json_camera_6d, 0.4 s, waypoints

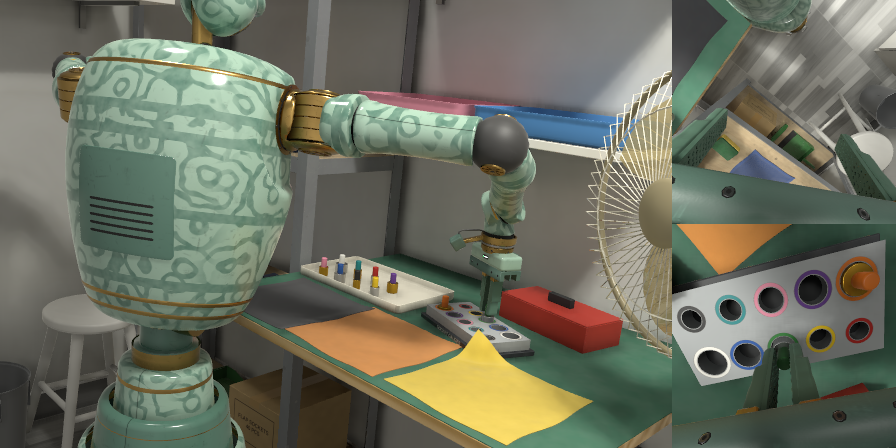R 307 167 1439, -9 97 24, -36 -26 90, 13. L -345 -113 1648, -8 97 22, -94 -15 30, 110. Base. Camera 519, 8 -97 -22
{"right": {"position": [0.307, 0.167, 1.439], "rotation": [-0.928, 0.010, -0.373, -0.363, -0.256, 0.896], "gripper": 0.013}, "left": {"position": [-0.345, -0.113, 1.648], "rotation": [-0.325, 0.185, -0.928, -0.942, -0.148, 0.300], "gripper": 0.110}, "base": [0.000, 0.000, 0.000]}

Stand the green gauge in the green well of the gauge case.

{"right": {"position": [0.307, 0.175, 1.441], "rotation": [-0.927, 0.011, -0.374, -0.364, -0.256, 0.896], "gripper": 0.000}, "left": {"position": [-0.345, -0.113, 1.649], "rotation": [-0.324, 0.185, -0.928, -0.942, -0.148, 0.300], "gripper": 0.110}, "base": [0.000, 0.000, 0.000]}
